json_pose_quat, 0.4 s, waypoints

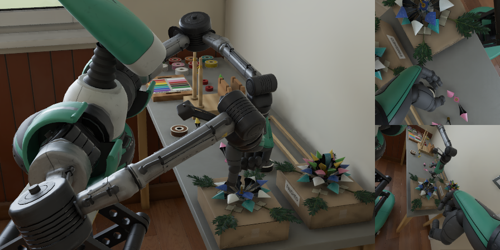R 415 -229 253, -8 8 -99, 25 97 6, 13, tips 17 27 106, 17 66 108, 6 44 74, -10 40 66, -22 39 59. L 422 220 90, -33 63 -71, -34 62 71, 21, tips 15 -28 125, 24 -65 126, 7 -65 126, -10 -40 66, -22 -39 60. Base. Camera 421 -1122 774, -10 90 -42, 99 11 0
{"right": {"position": [0.415, -0.229, 0.253], "rotation": [0.043, -0.124, -0.991, -0.036], "gripper": 0.013, "thumb": [0.017, 0.027, 0.106], "index": [0.017, 0.066, 0.108], "middle": [0.006, 0.044, 0.074], "ring": [-0.010, 0.040, 0.066], "little": [-0.022, 0.039, 0.059]}, "left": {"position": [0.422, 0.220, 0.090], "rotation": [0.091, 0.227, -0.895, -0.373], "gripper": 0.021, "thumb": [0.015, -0.028, 0.125], "index": [0.024, -0.065, 0.126], "middle": [0.007, -0.065, 0.126], "ring": [-0.010, -0.040, 0.066], "little": [-0.022, -0.039, 0.060]}, "base": [0.000, 0.000, 0.000]}

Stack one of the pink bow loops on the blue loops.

{"right": {"position": [0.415, -0.229, 0.254], "thumb": [0.017, 0.028, 0.107], "little": [-0.021, 0.039, 0.059]}, "left": {"position": [0.397, 0.268, 0.032], "rotation": [0.076, 0.188, -0.904, -0.377], "ring": [-0.010, -0.040, 0.065], "little": [-0.021, -0.039, 0.060]}}
